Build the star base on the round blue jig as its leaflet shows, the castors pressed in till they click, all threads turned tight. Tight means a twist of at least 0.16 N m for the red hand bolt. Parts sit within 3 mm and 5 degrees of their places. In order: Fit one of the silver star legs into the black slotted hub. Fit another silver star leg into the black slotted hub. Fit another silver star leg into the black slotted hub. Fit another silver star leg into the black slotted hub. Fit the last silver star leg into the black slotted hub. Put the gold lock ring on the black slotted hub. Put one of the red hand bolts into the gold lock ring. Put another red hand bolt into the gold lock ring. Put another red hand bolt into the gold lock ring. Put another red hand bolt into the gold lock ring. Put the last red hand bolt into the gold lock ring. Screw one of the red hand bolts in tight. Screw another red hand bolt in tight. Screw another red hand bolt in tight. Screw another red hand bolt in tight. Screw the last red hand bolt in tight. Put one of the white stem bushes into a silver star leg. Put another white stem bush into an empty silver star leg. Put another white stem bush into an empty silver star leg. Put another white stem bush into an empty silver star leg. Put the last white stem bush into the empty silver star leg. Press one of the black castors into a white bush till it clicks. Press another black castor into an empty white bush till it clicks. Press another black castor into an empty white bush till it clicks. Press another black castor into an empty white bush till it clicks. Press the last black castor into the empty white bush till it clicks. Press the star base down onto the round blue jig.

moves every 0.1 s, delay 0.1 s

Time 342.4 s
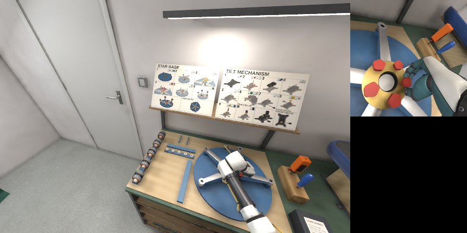C536 R597677347500600500596500529023t507528624i525564625m508567625r490541558l478540552e572633258 E487535

Rt506498501m499500500l501499503
Ri500501500m499498500l500500502
Rt502501500r500500502l500500502
R499499500t502501500
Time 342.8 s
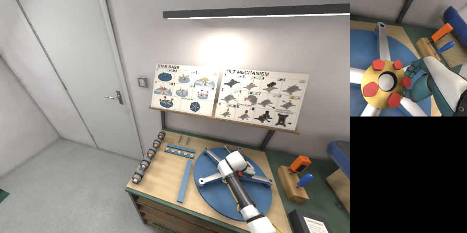C536 R597677347500600500596500529031t513524624i524569625m506570625r490541562l478540556e572633259 E487535

Rr500500502
Rr500500502l500500502
Rr500500502
R499498500500497500500r500500502
R499498500500485500500l501500501
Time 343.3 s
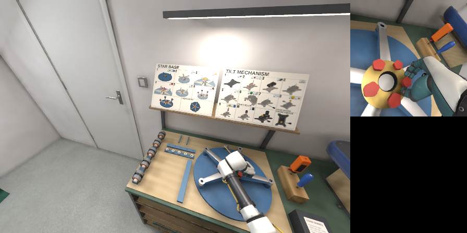C536 R597677347500600500596500529030t515524624i524569625m506569625r490541565l478539558e572633259 E487535

R499498499500472500500
R500499498500464500500
R500498499500465500500
R499498500500477500500
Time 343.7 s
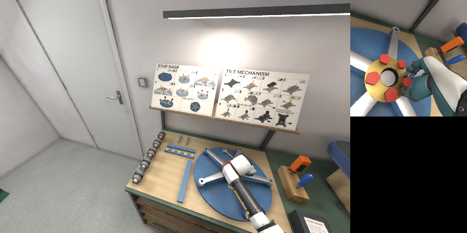C536 R597677347500600500581500558030t515524624i524569625m506569625r490541566l479539559e580630251 E487535

hold
R498499500
Rt500505500i500495500m500495500
hold
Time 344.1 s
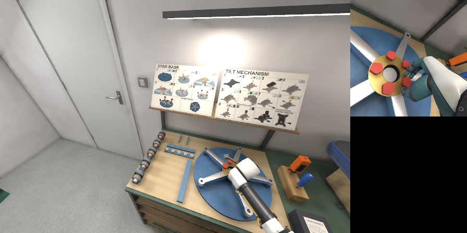C536 R596677347500600500568500574030t515524624i524569625m506569625r490541566l479539559e586628248 E487535

Rt500505500i500495500m500495500
Rt500499500i500495500m500499500
Rt500508498i499496499m500496498
Rt502524492i498489496m500489495r500500498l500500498
Rt504538483i497483493m499483492r500500497
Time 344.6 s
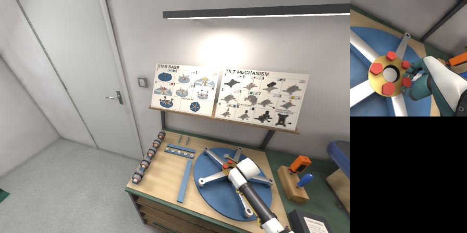C536 R596677347500600500568500573021t515527624i524563626m506564625r490541566l479539559e586628248 E487535

Rt505540480i497481492m499481491l500500497
R500498500500503500500t504540481i497480492r500500497
R500498500500517500500t504539481m499481491r500500497l501501498
R500498500500533500500l501501498
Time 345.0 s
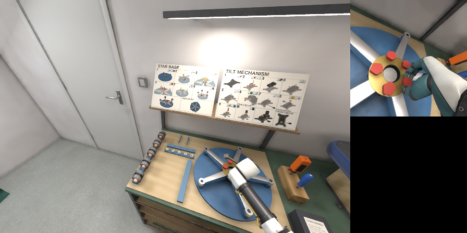C536 R596677347500600500570500571018t516530624i524562625m507564625r490541562l479539556e585628248 E487535

R500498500500543499500i496481492r500500497l500501498
R500498499500543499500
R500498499500528499500t512539481i496484493m500480490r499501497l500500498
hold
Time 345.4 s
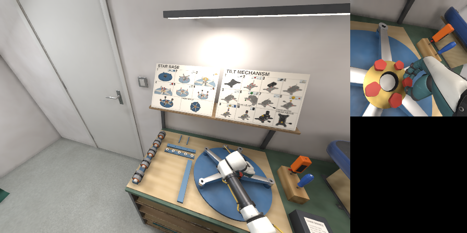C536 R597677347500600501597500524016t506531623i524559624m505565625r491541559l479541554e573632258 E487535

Rt518538482m500478490r500501498l500501498
hold
Rt518539481r500501499
Rt509521493i498492497m503489496
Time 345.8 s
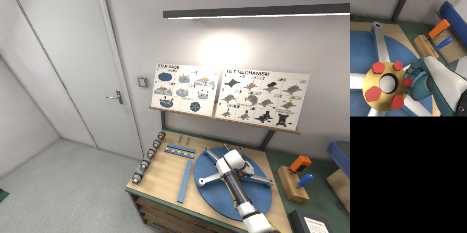C536 R596677348500600501598500520016t507531623i524559624m502564625r490542557l478542551e570633261 E487535

Rt499500500i500499500m501501500r500500501l500499501
Rt499498500i500502500m501503500
Rt499497500i500503500m499504500
Rt502495500i499506500m500506500r500499502l500500502
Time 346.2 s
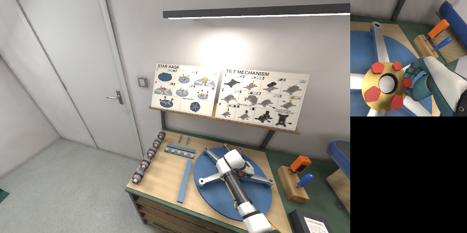C536 R597677347501600501598499520021t506528623i525562625m503566625r490542557l478541552e570633261 E487535

Rt506495500i499506500m502503500r500500503l500500503
Rt507497501i499506500m503500500r500499504l500500503
Rt505500501i500503501l500500503
Rt503501500
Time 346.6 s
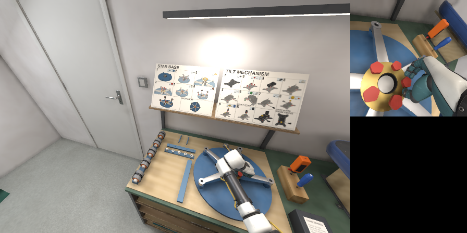C536 R597677347500600500598499520031t512523624i523569625m506569625r490541561l478541555e570633261 E487535

Rt502501500i500499500r500500502l500500502
hold
Rr500500502
Rr500500503l501498502
R499498499500498500500
R499498499500486500500l501499501
R499499499500472500500
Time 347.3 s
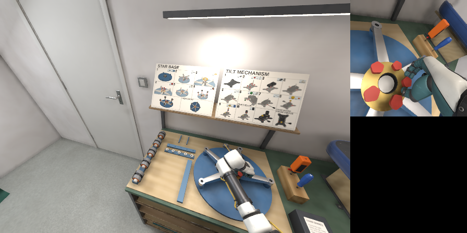C536 R597677347500600500598500521029t515524624i524568625m506569625r490540566l479539559e571633261 E487535

R500499499500465500500
R500498499500466500500
R499497500500477500500
hold
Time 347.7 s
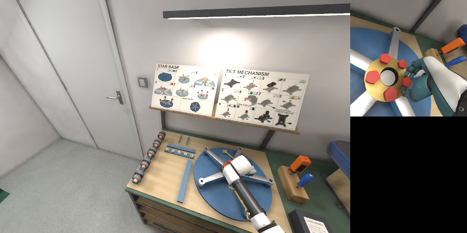C536 R597677347500600500580500559029t515524624i524568625m506569625r490540566l479539559e580630251 E487535

hold
R499499500t500504500i500496500m500495500
hold
Rt500504500i500496500m500495500
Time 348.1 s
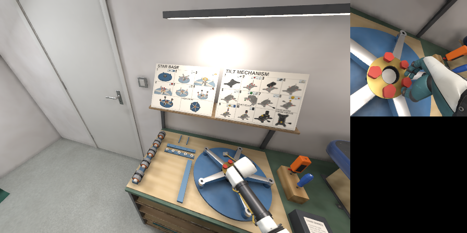C536 R596676347500600500575500566027t515525624i524568625m506568625r490541566l479539559e583629250 E487535

Rt500499500i500496500m501500500
Ri500496500
Rt501508498i500498499m500496498
Rt502524493i498491497m499488496r500500497l500500498
Rt503531489i498487495m499485494
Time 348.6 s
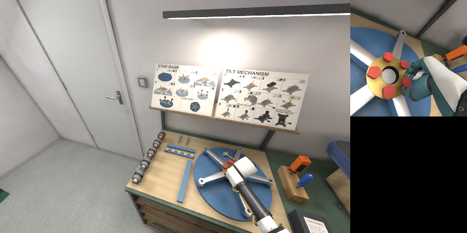C536 R597677347500600500575500566022t515527624i524563625m507564625r490540566l479539559e583629250 E487535

R499499500500503500500r500500497l501500497
R500499500500519500500i498487495m499486494r500500497
R499499500500534500500l501501497
R499498500500528500500t504530488i498487495m499484493r499500497
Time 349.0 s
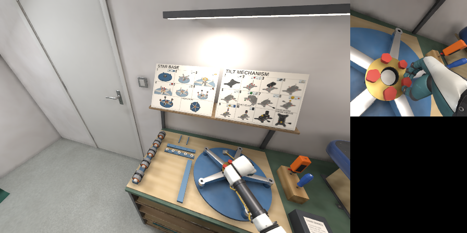C536 R596677348500600500585500552019t513529624i524562624m507564625r491540562l479539556e580630252 E487535

Rt508534486i498486495m498481492r499500497l500500498
Rt511537483i497485494m498478490l500500498
R500498498500501500500t512539481i497485494m498477489r500501497l500500498
Rt512539481l500501498
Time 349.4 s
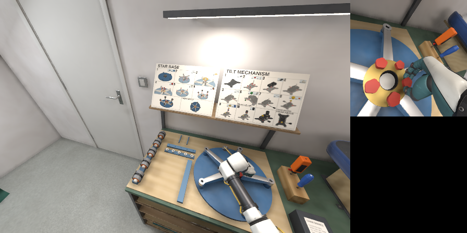C536 R597677347500600500593500537018t510530624i524560624m507565625r490540559l479540553e574632257 E487535

Rt512539481
R500498499500508500500
R500498499500523500500t513539481i496484494r500501499l500501499
R499498499500527499500
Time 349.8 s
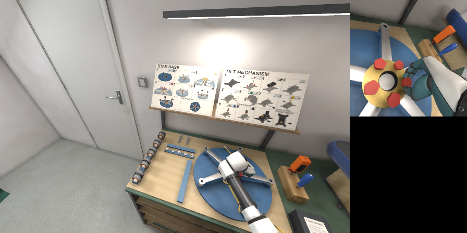C536 R597677347500600500596500529018t510530623i525560624m510565625r490541557l479541552e573632258 E487535

R499498499500516499500
R499498498500506500500t517539481i496486494m495476488r499501499
Rt519539481
hold
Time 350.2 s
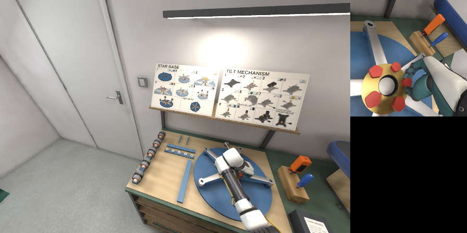C536 R597677347500600501600500509017t507530623i525559624m511565625r490542556l478542551e569633263 E487535

Rt516531488i497489496m494479490
Rt506511498i499496499m497493498
Rt500499500i500501500m500501500
Rt500497500i500503500m501503500
Rt500495500i500505500m501504500
Rt504495500i499507500m498504499r500499504l500499504
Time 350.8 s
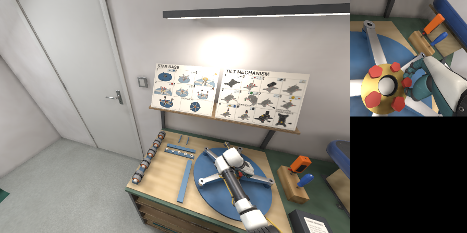C536 R597677347500600501600500509022t507528623i525561625m512568626r489543556l478542551e569633264 E487535

Rt506497501i499507501m496502500l500499503
Rt506499501i498505501m496499500r501498506l501498506
Rt504501501i499501500m497498500r500499503l501499503
Rr500500502l500500503
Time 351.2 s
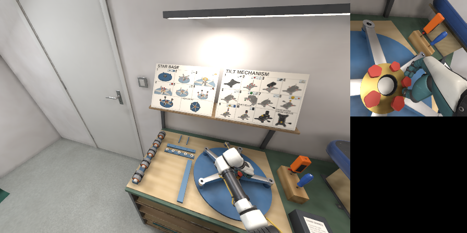C536 R597677347500600500600500509031t512524624i524570626m509571625r490541560l478540555e569633264 E487535

Rt502501500i500499500m499499500r500500502l500500502
hold
Rr500500502
Rr500500502l501500501
R499499500500491500500r500500502
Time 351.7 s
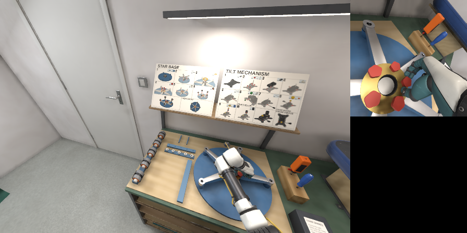C536 R597677347500600500600500509029t515525624i524569625m507569625r490541564l478539558e569633264 E487535

R499499499500476500500
R499499499500464500500l500500501
R500498499500459500500
R500497499500467500500
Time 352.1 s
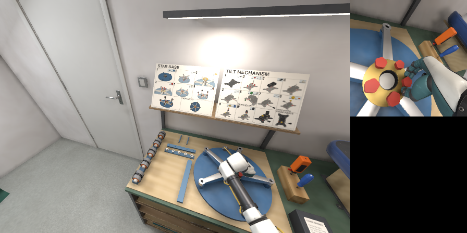C536 R597677347500600500590500543029t515525624i524569625m507569625r490540566l479539560e574632257 E487535

R499498499500483500500
hold
hold
Rt500505500i500495500m500495500
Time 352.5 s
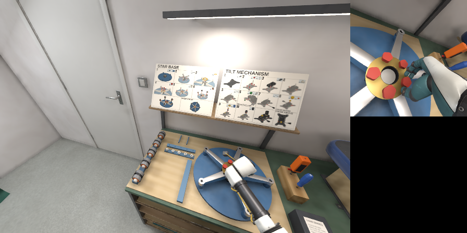C536 R596677347500600500578500562029t515525624i524569625m507569625r490540566l478539560e581630251 E487535

hold
Rt500505500i500494500m500495500
Rt500499500i500494500m500499500
Rt501515496i499493498m499492497r500500499l500500499
Rt503531488i498486494m499485493r500500497l501500497
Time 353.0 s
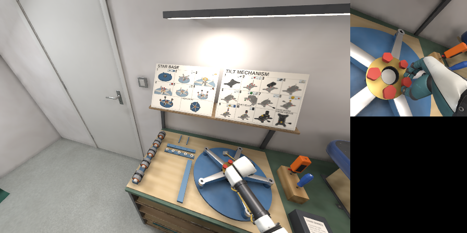C536 R597677347500600500578500562023t515526625i524563626m507565626r490540566l478539560e581630251 E487535

Rt504537484i497484493m499483492
Rt502530488i498487495m499487494r500500497l501501497
R499498500500509500500t502529489r500500497
R500498500500527500500l500500498
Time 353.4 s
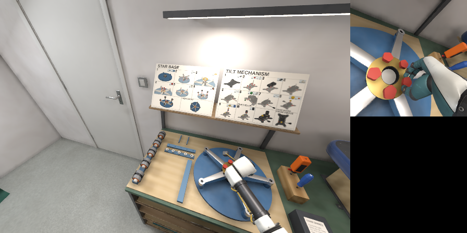C536 R597677347500600500579500561019t516529624i524563625m506564625r490540562l479540556e581630251 E487535

R500498500500541500500t503532486i497485494m500484493r500500497l500500498
R500498500500546499500t506536484i497484494m499482492l500500498
R500498499500546499500t510539481i496484493m499479490r500501497l500501498
R500498498500546500500t514538482i496485494l500501498
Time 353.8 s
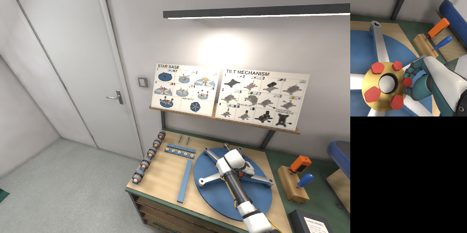C536 R597677347500600501599500511016t507531623i525560624m506565625r490540559l479540554e571633261 E487535

R500497497499537500500t518537482m499478489r500501498l500501498
R499497497499520500500t521537482
hold
R498497496t524538481m495477488r499501499
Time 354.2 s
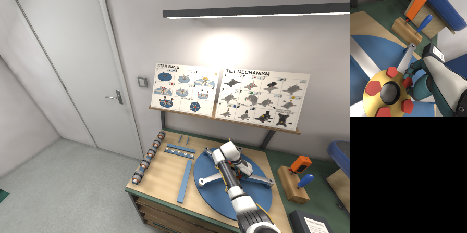C536 R597677347501600500595500470015t503532622i524558624m510565625r490541557l478541552e563630273 E487535

hold
Rt520530488i497489496m499482492
Rt505510498i498495498m507495499r501500500
Rt497498500i499499500m509504502
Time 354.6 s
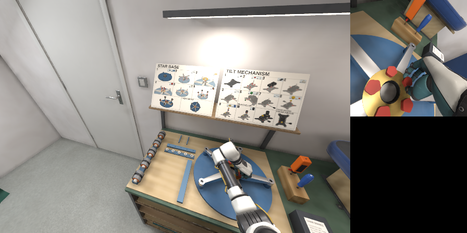C536 R596677347501600500595499470014t507533623i526561625m502563624r490542556l478541551e563630274 E487535

Rt496496500i499499499m506506501
Rt496495499i499501499m503508500
Rt504493500i499504499m500507499r499499504l500499501
Rt508496501i499506500m498501500l500498505
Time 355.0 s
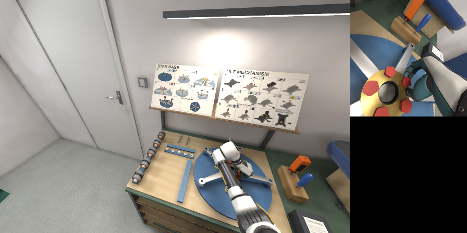C536 R597677347500600500595500470025t504527623i525564625m509570625r491542556l478541551e563630274 E487535

Rt509498501r500499507l500499504
Rt506500501i499502501m499497500r500499505
Rt504501501r500499505l501500502
Rr500500502
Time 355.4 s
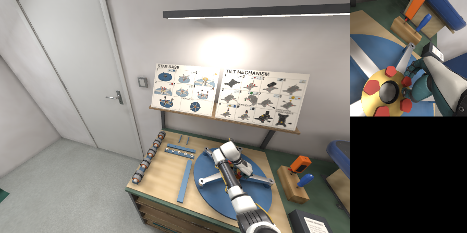C536 R597677347500600500595500470030t513524624i524570625m507569625r490540564l478540556e564630274 E487535

Ri500499500r500500502l500500502
Rm499500500l500500502
hold
R500493499t500499500i500501500m500501500
R500484499m500501500l500499501
R502480508
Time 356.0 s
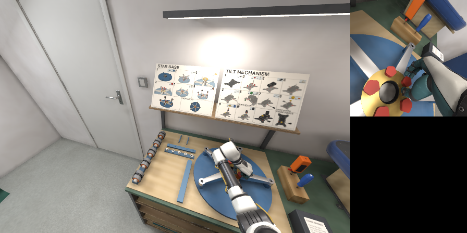C536 R597676347500600500595500470029t515525625i524569625m506569625r490540566l478540559e564630274 E487535

R507483524
R510490532
R509497528
R505502517500489500500
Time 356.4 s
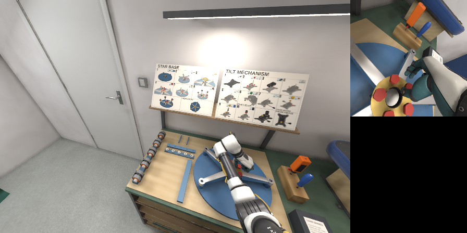C536 R599670355500600500595500470031t515524625i524570625m506570625r490540566l478539560e563625283 E487535

R502501507501469500500
R501499500501453500500
R500497497501446500500
R499497498501445500500
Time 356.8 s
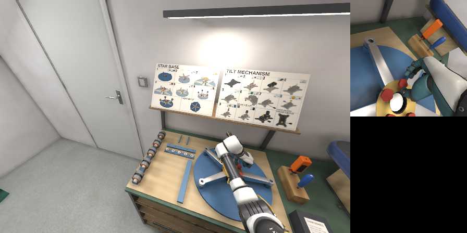C536 R601671359500600500600500506031t515524625i524570625m506570625r490540566l478539560e567627277 E487535

R499498499500445500500
R498498499500446500500
R498498499501446500500
R498498499501457500500
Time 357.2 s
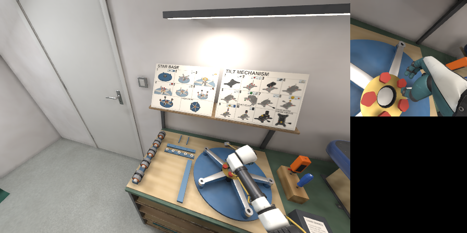C536 R601671360500600499568501573031t515524625i524570625m506570625r490540566l478539560e584626261 E487535

R499497499501477500500
hold
R498498500
hold
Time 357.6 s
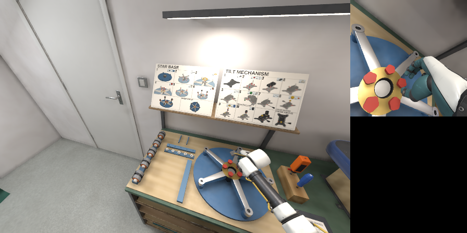C536 R601671360501600500534500594031t515524625i524570625m506570625r490540566l478539560e594620256 E487535

hold
hold
R498505499500500501500
R498511499t500501500i500499500m500499500
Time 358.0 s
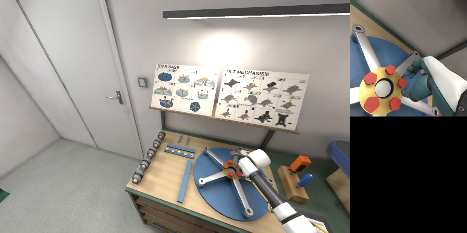C536 R601671360500600500534500594031t515524625i524570625m506570625r490540566l478539560e594620255 E487535

R497514499
R499512500500503500500
R499507500500517500500
R499502501500530500500
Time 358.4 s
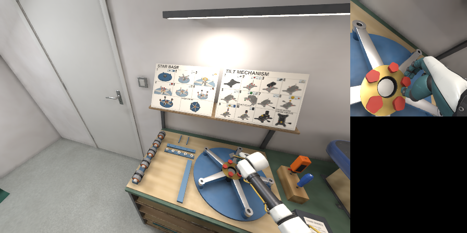C536 R600676359499600500536500593029t515525625i524569625m506569625r490540566l478539560e591623256 E487535

R498499501500524500500
hold
R500498499500502499500
Rt500506500i500495500m500495500
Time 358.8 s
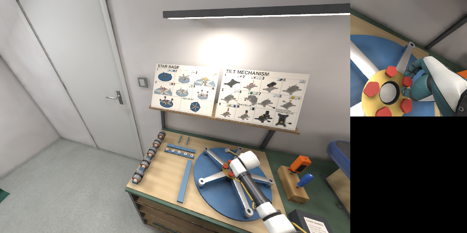C536 R601677360499600500560500580029t515525625i524569625m506569625r490540566l478539560e584627259 E487535

hold
R499498500t500505500i500494500m500495500
Rt501507498i500496499m500497499r500500499
Rt503523492i498489497m500490496r500500497l501501498
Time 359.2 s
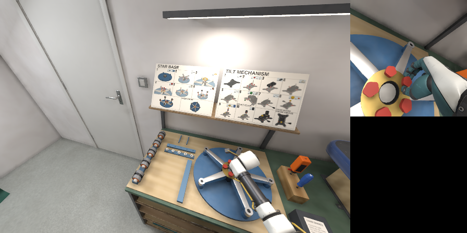C536 R601677360500600500561500579023t515528625i524565626m506565626r490540566l478539560e583627259 E487535

Rt505537483i497482493m499483492
R499498500500503500500t505540480i497480492m499481491r500500497l501501497
R499498500500518500500t505540480i497479491m499480490r500500497
R500498500499534500500i497479492r500500497l500500498
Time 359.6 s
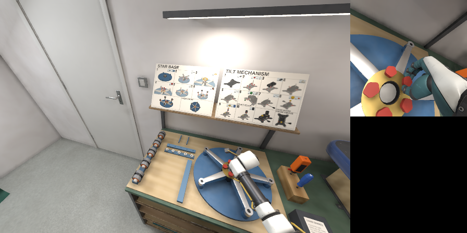C536 R600677360499600500564500577019t515530624i523564625m506565625r490540563l479540557e583627259 E487535

R500498500499543500500r500500497l500500498
R500498499499545500500t509539480m499479490r500500497l500500498
R500498498499546499500
R500497497499543499500t517539481i497484493r500501497l500501498
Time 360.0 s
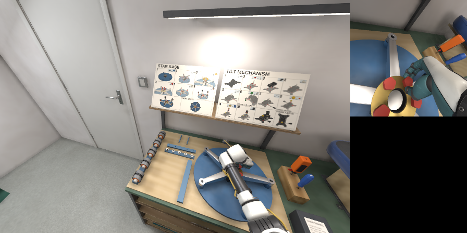C536 R601677360499600501596501528016t505532623i524560625m506566625r490540559l479540554e571629269 E487535

R500497496499528500500
R500497495499512500500t521538481m499477489l500501498
R500497495499503500500t522538481r499501499
hold
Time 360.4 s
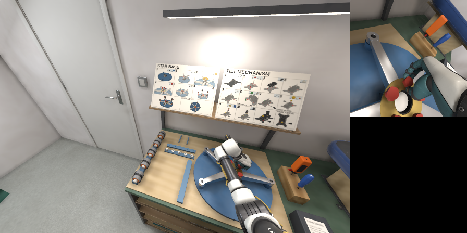C536 R600677360500600500600500497014t504533622i525560624m502565625r490541557l478541552e564627279 E487535

Rt522538481i495483493m505481491r500502499l500501499
Rt512520494i497490497m504490496r500501500
Rt498500500i499498500m499501500r500499500l500500501
Rt496498499i500498499m496504500l500499501
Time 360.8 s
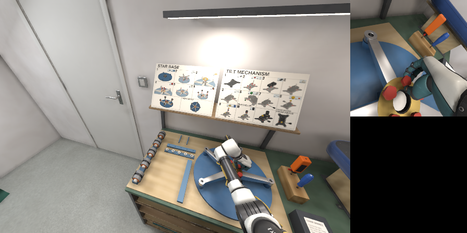C536 R601677359500600500600500496015t509532623i525565626m503561624r490542556l478542551e564627280 E487535

Rt497497499i500500499m497507501
Rt501493500i499504499m500507501r500500502l500500501
Rt507493501i499505500m503503501r500499506l500500503
Rt508496501i499504500m505501500l501498505
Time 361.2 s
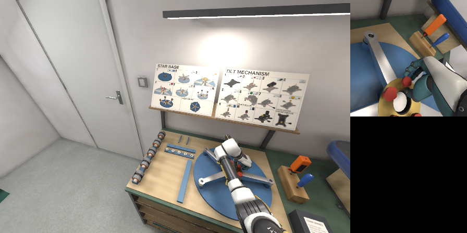C536 R601677360500600500600500496026t506526623i525566625m500568625r490541558l478541552e564627280 E487535

Ri499501500m503500500r500500503l501499503
Rt503501500m503500500r500500502
Rm502501500r500500502l500500502
Rr500500502
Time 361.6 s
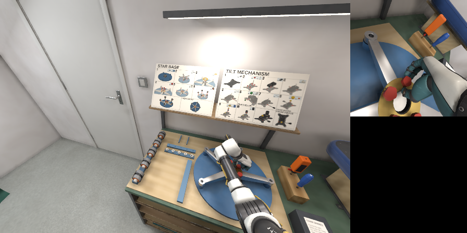C536 R601677360499600500600501496029t514524624i524569625m505568625r490540563l478540556e564627280 E487535

Rr500500502
Rt501500500r500500502l500500501
R499498499500497500500
R499498499500481500500l501500501
R499498500501463500500
